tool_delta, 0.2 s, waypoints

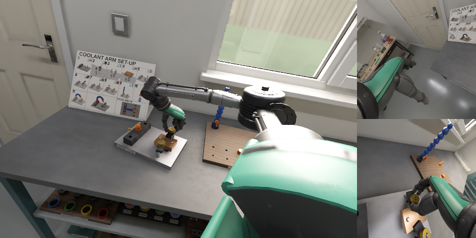R 31 404 558, 1 100 0, 91 -1 42, 31, tips 13 23 124, 24 68 125, 6 69 125, -11 43 57, -22 42 51. L -357 -1 225, 0 100 0, 80 0 -60, 96, tips 15 12 123, 21 -106 124, 4 -106 125, -13 -107 122, -28 -104 102. Base. Head -53 26. Camera 487, 8 53 84, 99 -14 0

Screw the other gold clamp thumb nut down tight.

R500500499500500443503t502500500i500503500m500503500r501498507l501497505 L500501500500500500500 B500500500
